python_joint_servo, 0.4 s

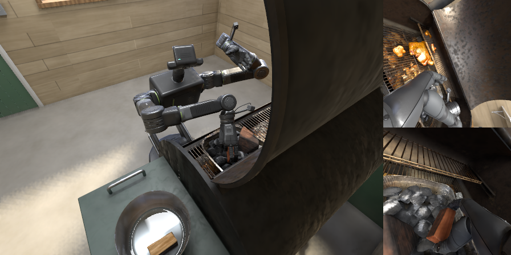R joints 130 13 -92 86 -106 99 -73, 600 -18 949, 9 11 -99, 82 -58 2, 86, tips 15 -3 124, 24 98 125, 6 97 125, -10 43 56, -22 42 51. L joints 123 57 -19 139 -97 104 -12, 349 191 1229, 63 -77 12, -75 -57 32, 96, tips 15 12 123, 21 -106 124, 4 -106 125, -13 -107 122, -28 -104 102. Torso joints 118. Camera 933 -455 1620, -59 39 -71, 55 84 0
right.servo_j([2.265, 0.222, -1.614, 1.501, -1.841, 1.725, -1.273])
right.gripper.move(0.086)
right.move_thumb(0.015, -0.003, 0.124)
right.move_index(0.024, 0.098, 0.125)
right.move_middle(0.006, 0.097, 0.125)
right.move_ring(-0.010, 0.043, 0.056)
right.move_little(-0.022, 0.042, 0.051)
left.servo_j([2.150, 0.987, -0.337, 2.424, -1.700, 1.815, -0.204])
left.gripper.move(0.096)
left.move_thumb(0.015, 0.012, 0.123)
left.move_index(0.021, -0.106, 0.124)
left.move_middle(0.004, -0.106, 0.125)
left.move_ring(-0.013, -0.107, 0.122)
left.move_little(-0.028, -0.104, 0.102)
torso.move(0.118)

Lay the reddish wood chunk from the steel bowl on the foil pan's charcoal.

right.servo_j([2.251, 0.227, -1.622, 1.521, -1.852, 1.718, -1.255])
right.gripper.move(0.071)
right.move_thumb(0.016, 0.016, 0.125)
right.move_index(0.023, 0.085, 0.126)
right.move_middle(0.006, 0.089, 0.125)
